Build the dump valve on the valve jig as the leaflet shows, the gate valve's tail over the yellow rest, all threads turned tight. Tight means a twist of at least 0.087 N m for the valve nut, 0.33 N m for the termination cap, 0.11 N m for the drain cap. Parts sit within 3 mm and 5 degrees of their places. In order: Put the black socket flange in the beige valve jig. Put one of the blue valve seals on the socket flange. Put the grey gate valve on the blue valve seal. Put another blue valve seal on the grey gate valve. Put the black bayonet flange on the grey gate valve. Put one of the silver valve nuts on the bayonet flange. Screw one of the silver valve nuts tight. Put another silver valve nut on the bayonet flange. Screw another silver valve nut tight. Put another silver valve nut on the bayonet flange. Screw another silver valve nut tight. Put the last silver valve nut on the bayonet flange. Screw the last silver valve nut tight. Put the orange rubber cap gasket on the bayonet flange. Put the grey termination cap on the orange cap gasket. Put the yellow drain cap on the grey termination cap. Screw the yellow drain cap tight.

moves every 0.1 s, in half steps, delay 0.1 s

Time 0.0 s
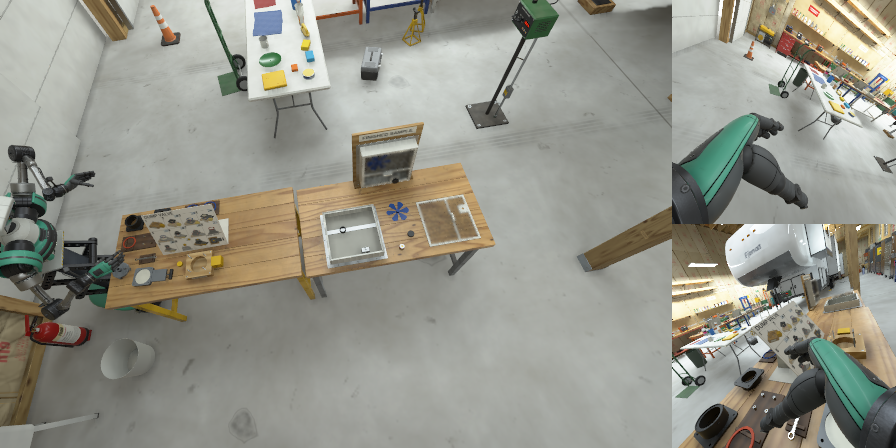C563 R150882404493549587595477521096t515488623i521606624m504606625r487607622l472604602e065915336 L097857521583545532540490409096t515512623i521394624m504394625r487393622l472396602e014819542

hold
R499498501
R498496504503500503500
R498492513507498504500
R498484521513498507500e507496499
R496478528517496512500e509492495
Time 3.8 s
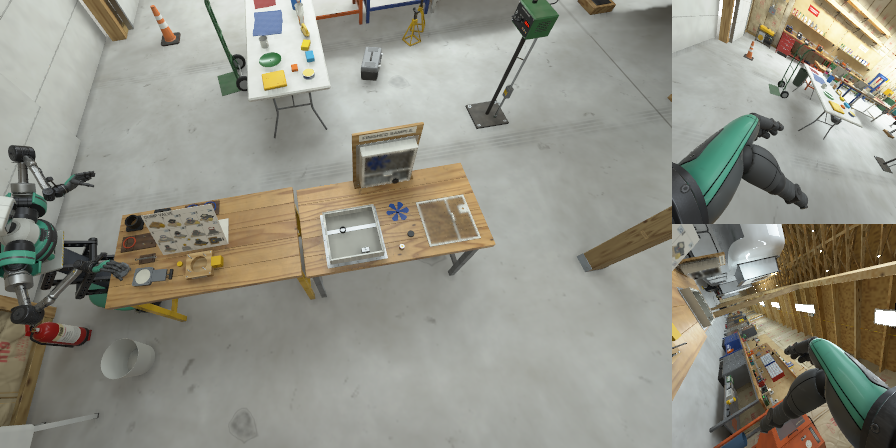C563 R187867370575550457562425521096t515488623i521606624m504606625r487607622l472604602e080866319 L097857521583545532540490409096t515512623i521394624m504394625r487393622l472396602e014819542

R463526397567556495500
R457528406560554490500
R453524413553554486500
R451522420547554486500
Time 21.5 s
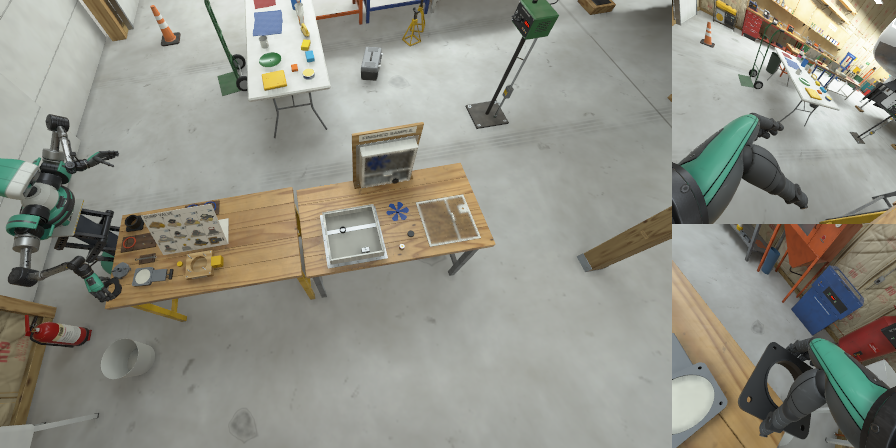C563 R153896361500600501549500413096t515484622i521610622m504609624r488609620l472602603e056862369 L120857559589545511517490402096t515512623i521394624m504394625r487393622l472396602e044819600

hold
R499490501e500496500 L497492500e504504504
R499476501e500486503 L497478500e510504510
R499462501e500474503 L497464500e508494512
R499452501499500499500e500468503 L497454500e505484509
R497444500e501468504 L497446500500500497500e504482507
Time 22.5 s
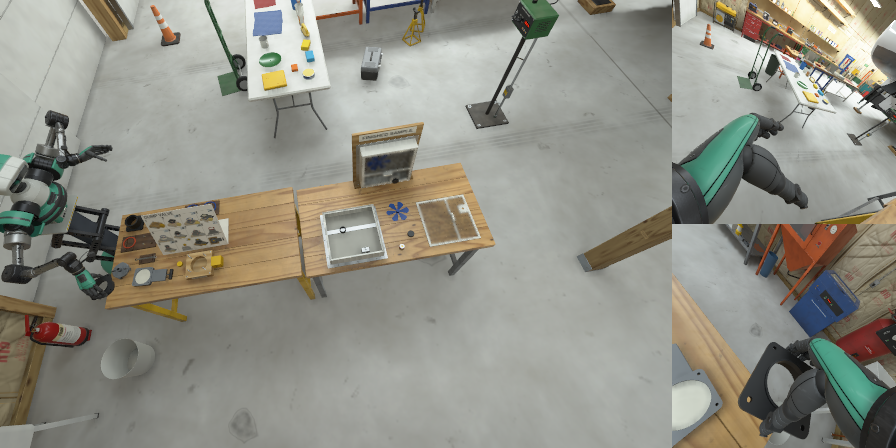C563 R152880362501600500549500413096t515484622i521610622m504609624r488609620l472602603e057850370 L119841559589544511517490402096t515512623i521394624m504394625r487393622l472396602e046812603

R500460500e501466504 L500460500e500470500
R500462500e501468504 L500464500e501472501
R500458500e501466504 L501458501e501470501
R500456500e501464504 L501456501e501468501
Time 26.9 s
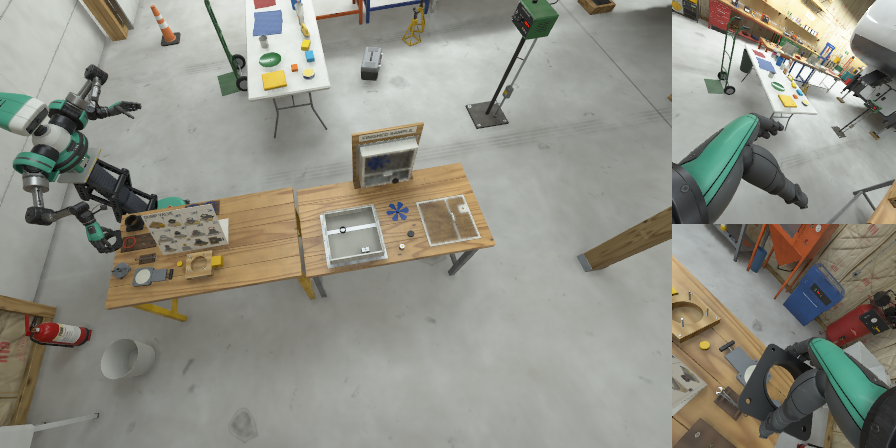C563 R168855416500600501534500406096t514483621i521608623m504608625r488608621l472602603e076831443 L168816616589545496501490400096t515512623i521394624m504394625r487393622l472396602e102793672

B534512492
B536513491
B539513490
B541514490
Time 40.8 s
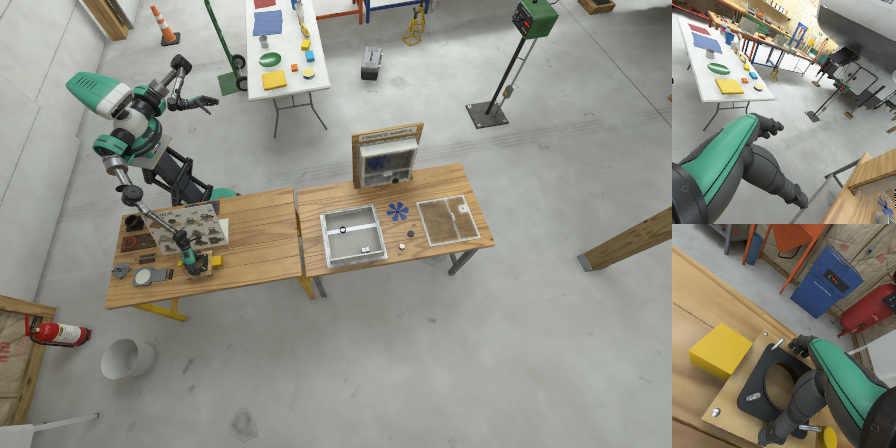C563 R259925406506600502516501401096t515477617i521619616m504617619r487617615l473611597e191837474 L289816616587545479482490402096t515512623i521394624m504394625r487393622l472396602e237793683

Ri500498501
hold
R500496500
R500490500
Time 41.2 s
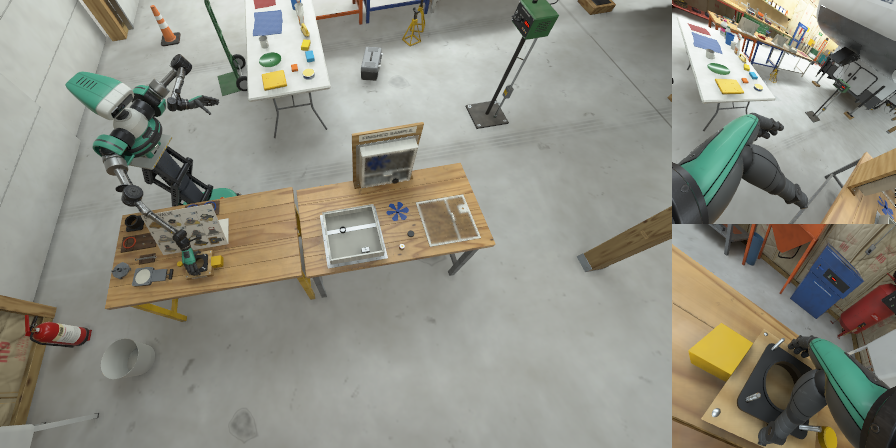C563 R259925406506600502516501401096t515477617i521617618m504617619r487617615l472613596e191837474 L289816616587545479482490402096t515512623i521394624m504394625r487393622l472396602e237793683

R500480500
R499466501
R499456501
R500454500
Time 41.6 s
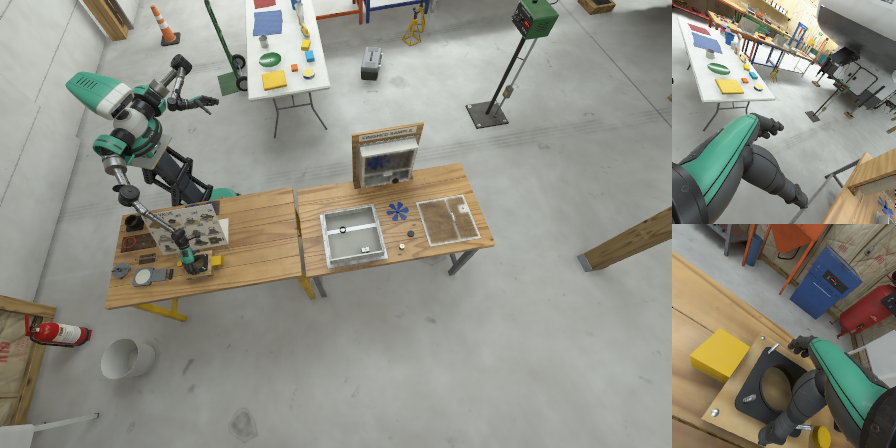C563 R259919406506600501516500401096t515477617i521617618m504617619r487617615l472613596e187832471 L289816616587545479482490402096t515512623i521394624m504394625r487393622l472396602e237793682

R500462500
R500474500
R500486500
R501492501
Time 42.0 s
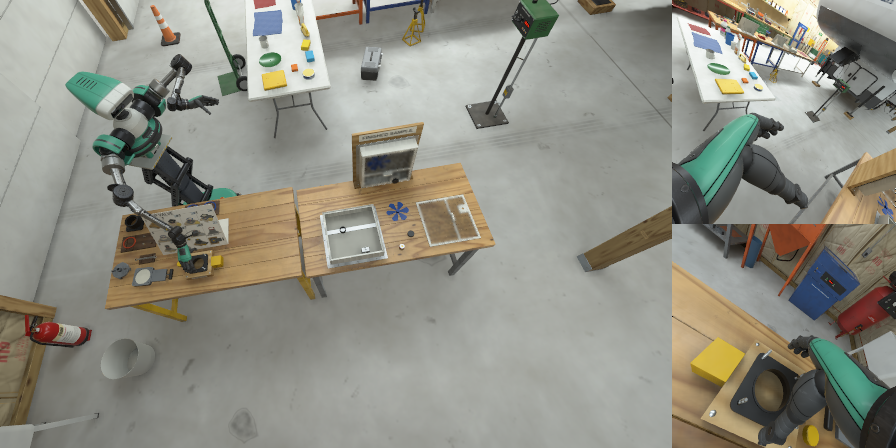C563 R259913405506600501516500401096t515477617i521617618m504617619r487617615l472613596e185829469 L289816616587545479482490402096t515512623i521394624m504394625r487393622l472396602e237793683

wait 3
Ri500499500
Rt500502502i501497502m500499501r500491503l499500500
Rt501506504i502493505m501495503r500464502l501479510
R500500500t501510505i502490506m502492505r502429476l504445506
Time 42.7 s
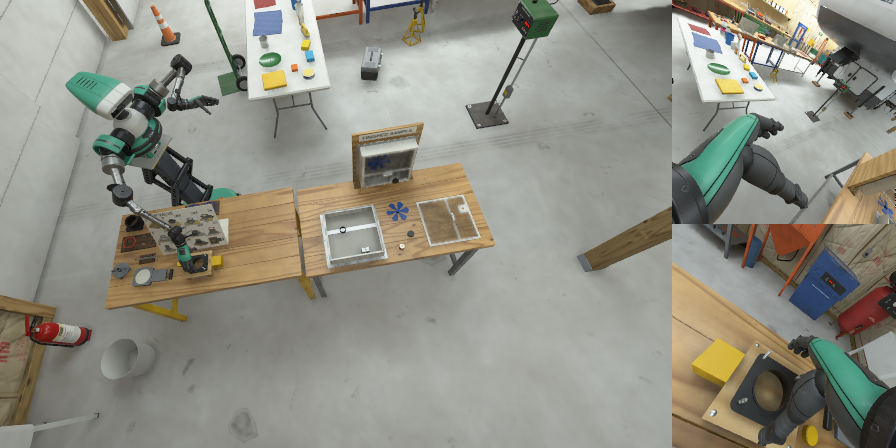C563 R259913406506600502516501401096t515477617i521616618m504617619r487616616l472613596e185829469 L289816616587545479482490402096t515512623i521394624m504394625r487393622l472396602e237793683

Rt500510505i502492505m502491506r502434457l507429478
Rt500506503m501494504r503462451l506448455
Rr502490474l503478460
Rl500498480
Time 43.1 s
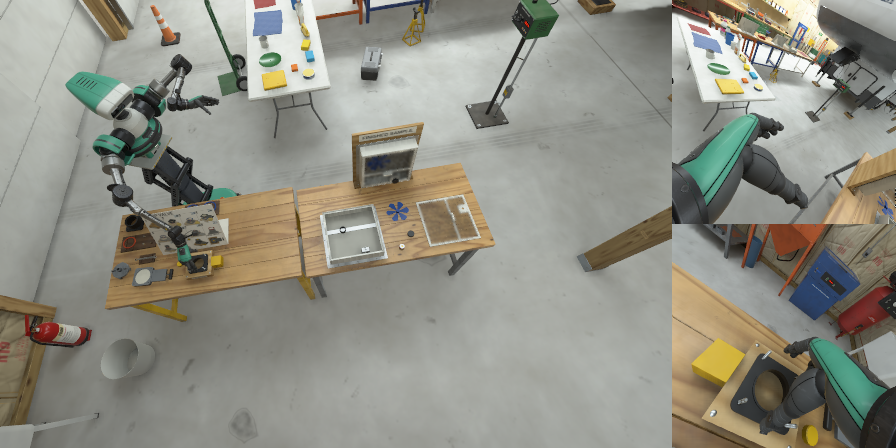C563 R259913406506600502516501401096t515488623i524605624m506607625r489541573l478539571e185829469 L289816616587545479482490402096t515512623i521394624m504394625r487393622l472396602e237793683

Rr500500498l500500495
R498492504r500500495l501501497
R497480508
R492456518499500499500r500500498
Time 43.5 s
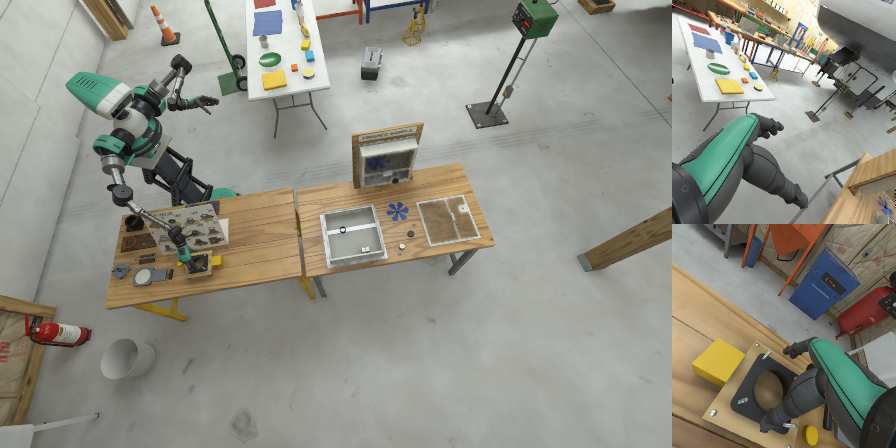C563 R259912406506600502516501401096t515488623i524604625m506607626r490540568l478539560e183827468 L289816616587545479482490402096t515512623i521394624m504394625r487393622l472396602e237793683

R489430532497500497500r500500499
R483406546496500496500e426448474
R477390557494500494500
R476384567493500493500
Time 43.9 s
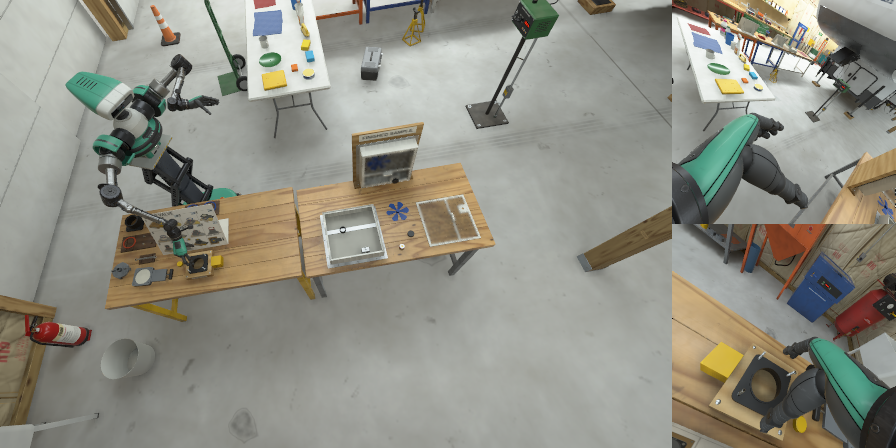C563 R257899412508600499516498401096t515488623i524604625m506607626r490540566l479539559e173820464 L289816616587545479482490402096t515512623i521394624m504394625r487393622l472396602e237793682

R474386574490502490500
R471390583488502487500
R468396588485504487500
R465406597483504485500
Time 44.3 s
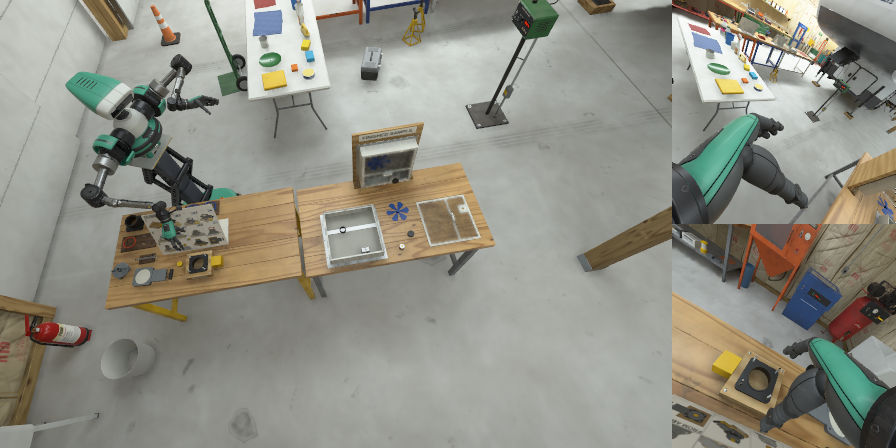C563 R251876427516598491514489402096t515488623i524604625m506607626r490540566l479539559e155817462 L289816616587545479482490402096t515512623i521394624m504394625r487393622l472396602e237793683

R463416604483504485500
R460428612485504487500
R460442618489504491500
R459460622494502497500
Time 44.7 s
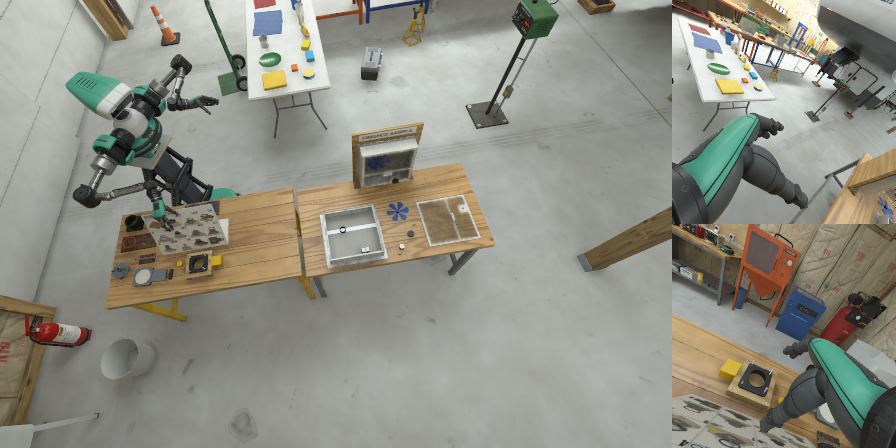C563 R244858447526594478509475404096t515488623i524604625m506607626r490540566l479539559e145819462 L289816616587545479482490402096t515512623i521394624m504394625r487393622l472396602e237793682

R459480625498500504500
R459506625505498511500
R460530621514498517500e552474497 Le500500500
R465556611521498525500
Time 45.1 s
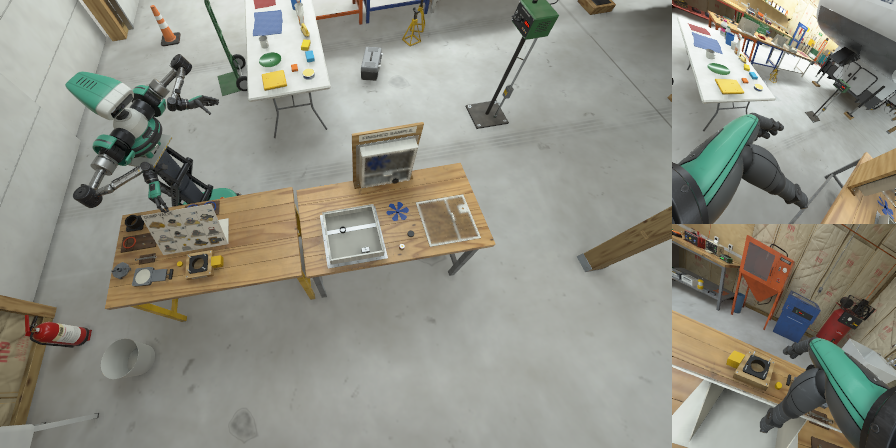C563 R234854476525594477510474404096t515488623i524604625m506607626r490540566l479539559e151816462 L289816616587545479482490402096t515512623i521394624m504394625r487393622l472396602e237793682

R472574598523498527500
R477596586523498527500
R476610573522498523500
R477614557517498517500
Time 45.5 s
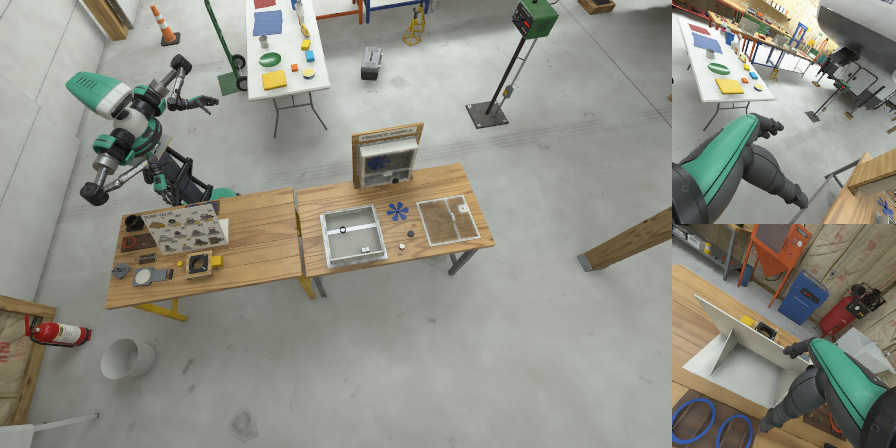C563 R228868494510599490513489402096t515488623i524604625m506607626r490540566l479539559e162813462 L289816616587545479482490402096t515512623i521394624m504394625r487393622l472396602e237793682

R482606542512498513500e548516507
R489584529510498507500
R492558518506500503500
R496534510
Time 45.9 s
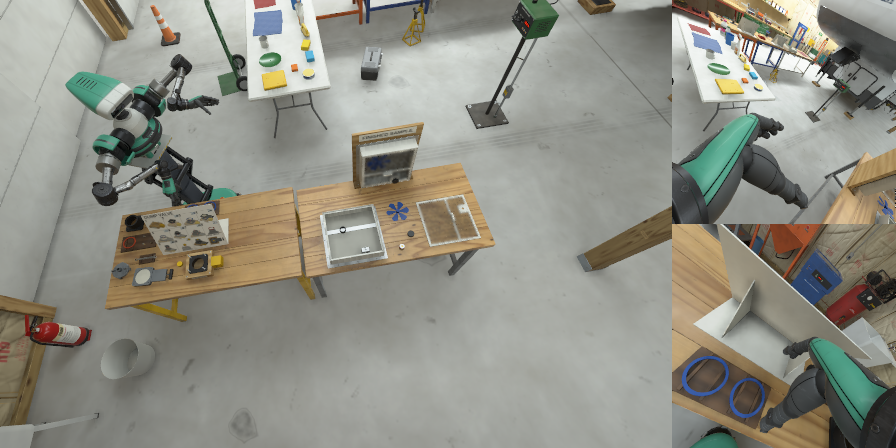C563 R224891504500600500515500401096t515488623i524604625m506607626r490540566l479539559e173818464 L289816616587545479482490402096t515512623i521394624m504394625r487393622l472396602e237793682

R498512504501500501500
hold
hold
hold
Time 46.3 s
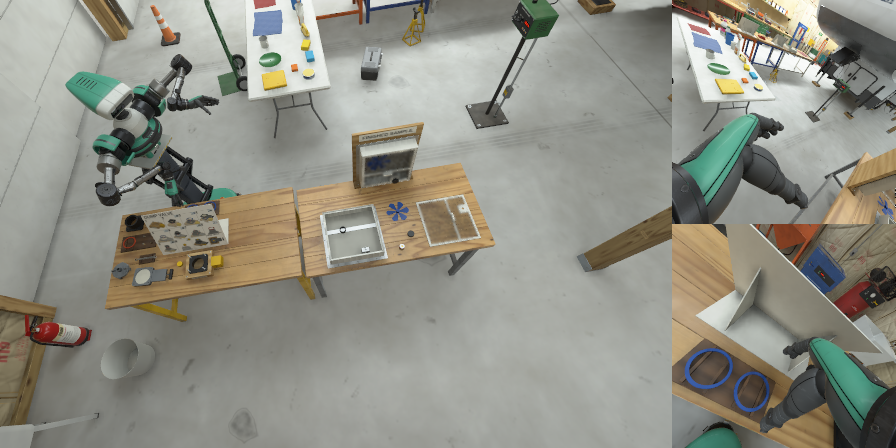C563 R224894505500600500515501401096t515488623i524604625m506607626r490540566l479539559e174818464 L289816616587545479482490402096t515512623i521394624m504394625r487393622l472396602e237793683

R497514497
R496532496500498500500
R494562494
R495584491499498499500
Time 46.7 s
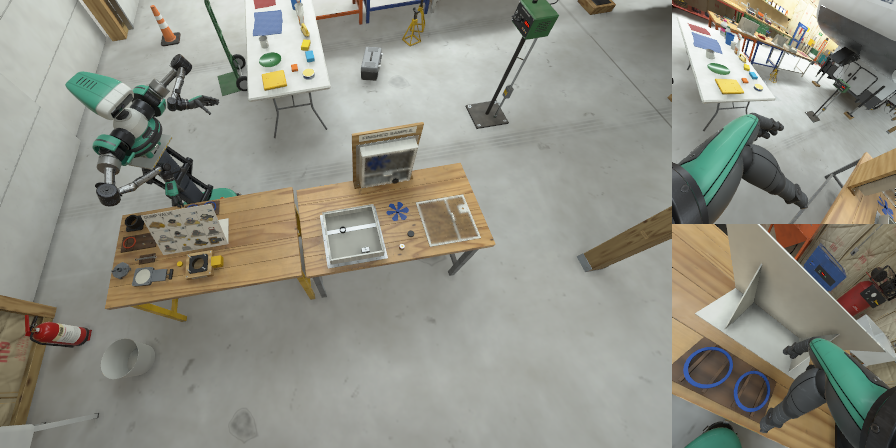C563 R223897505500600501515501401096t515488623i524604625m506607626r490540566l479539559e174819464 L289816616587545479482490402096t515512623i521394624m504394625r487393622l472396602e237793683

R495596491
R496594496e517546509
R497574497e508546509
R497546500e503532506
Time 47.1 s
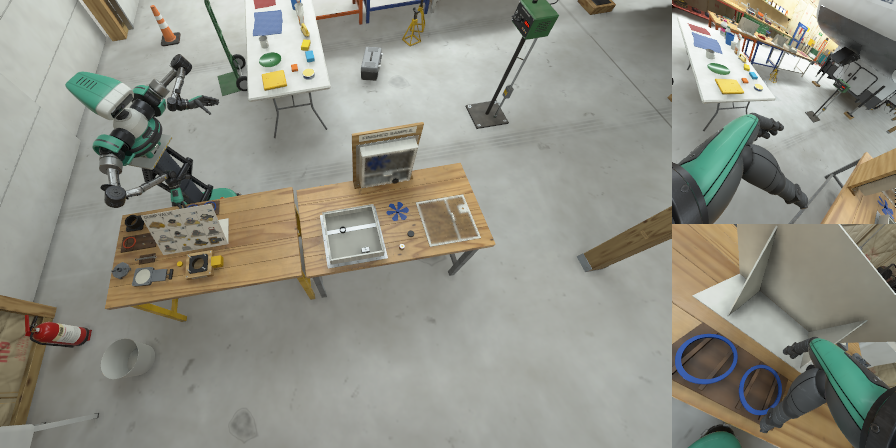C563 R223915503500600500516500401096t515488623i524604625m506607626r490540566l479539559e178827466 L289816616587545479482490402096t515512623i521394624m504394625r487393622l472396602e237793683

R500520500e500516503
R500506500e499502499
hold
hold
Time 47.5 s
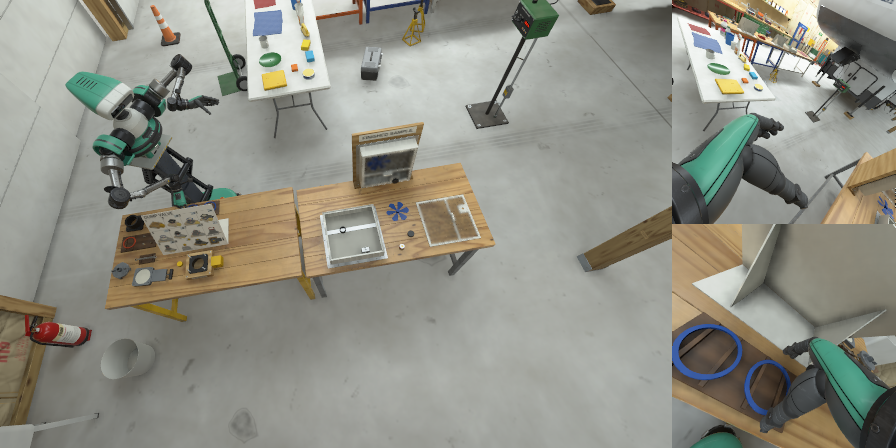C563 R222922503500600500516500401096t515488623i524604625m506607626r490540566l479539559e178832467 L289816616587545479482490402096t515512623i521394624m504394625r487393622l472396602e237793683

R499506501
R499514501
R500524500e503518506
R500530500e500526506
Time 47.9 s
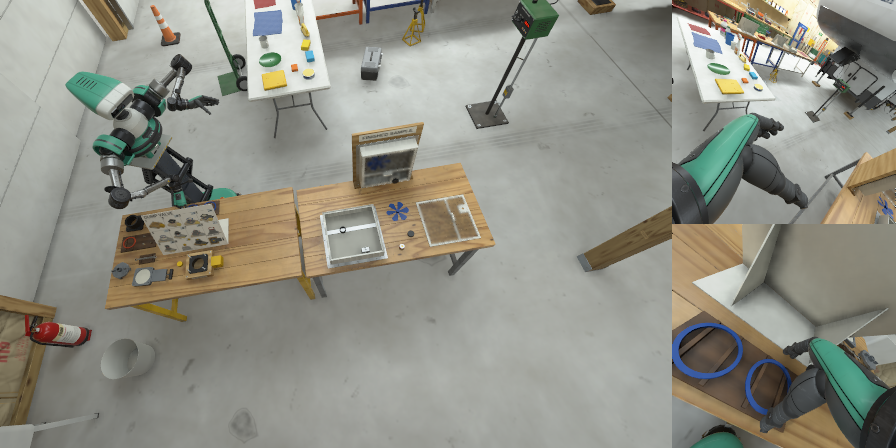C563 R222923503500600500516500401096t515488623i524604625m506607626r490540566l479539559e179832467 L289816616587545479482490402096t515512623i521394624m504394625r487393622l472396602e237793683

R500534500e501526507
R500532500
R500522500500498500500
R499514501
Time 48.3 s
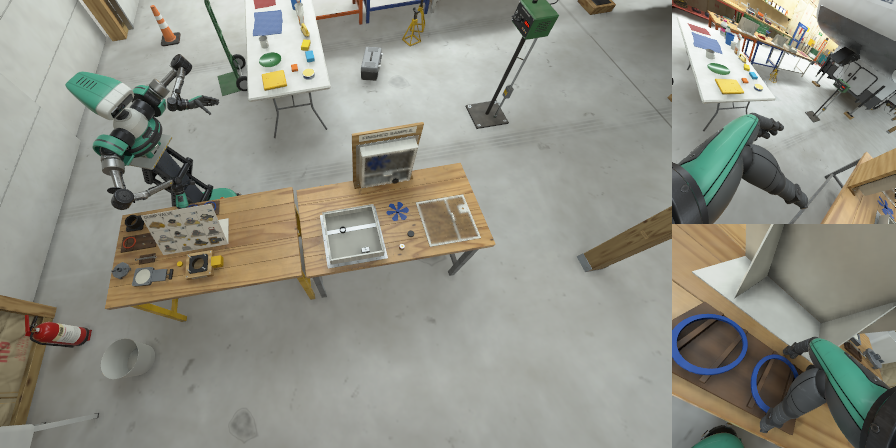C563 R223930503500600500516500401096t515488623i524604625m506607626r490540566l479539559e180837469 L289816616587545479482490402096t515512623i521394624m504394625r487393622l472396602e237793683

R499506501
hold
hold
hold
Rt500505502i500495501m500495500
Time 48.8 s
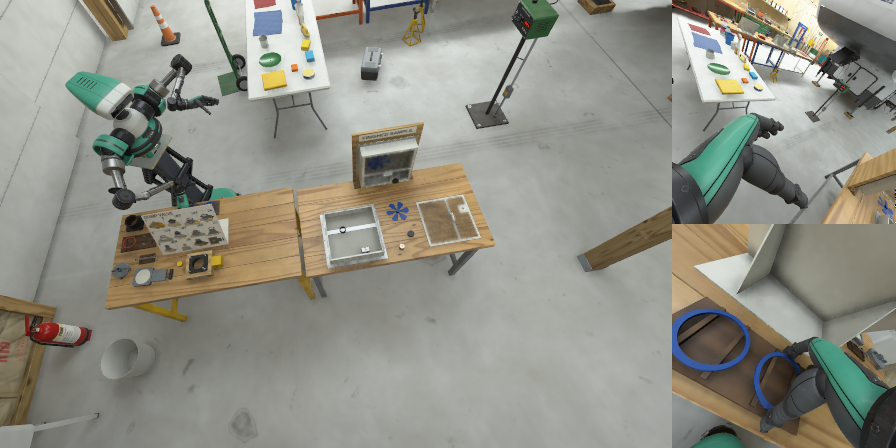C563 R222932503500600500517500401096t515488623i524604625m506607626r490540566l479539559e180838469 L289816616587545479482490402096t515512623i521394624m504394625r487393622l472396602e237793683

Ri500495501
Ri500496500
R500500500i500504499m500501500
Rt500504501m500501500r500500499l500500499
